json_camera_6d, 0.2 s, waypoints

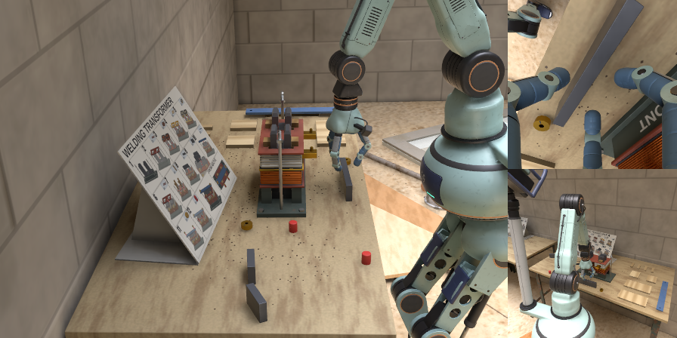R 233 -20 1720, 3 90 42, -100 2 3, 48, tips 0 -32 147, 27 16 146, -28 17 146. Base. Camera 802, -4 -90 -43
{"arm": {"position": [0.233, -0.020, 1.720], "rotation": [-0.023, 0.425, -0.905, -0.999, 0.019, 0.034], "gripper": 0.048, "thumb": [0.000, -0.032, 0.147], "index": [0.027, 0.016, 0.146], "middle": [-0.028, 0.017, 0.146]}, "base": [0.000, 0.000, 0.000]}

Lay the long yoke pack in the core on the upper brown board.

{"arm": {"position": [0.234, 0.003, 1.734], "rotation": [-0.020, 0.427, -0.904, -0.999, 0.023, 0.033], "gripper": 0.048, "thumb": [0.000, -0.033, 0.146], "index": [0.027, 0.015, 0.146], "middle": [-0.028, 0.017, 0.146]}, "base": [0.000, 0.000, 0.000]}
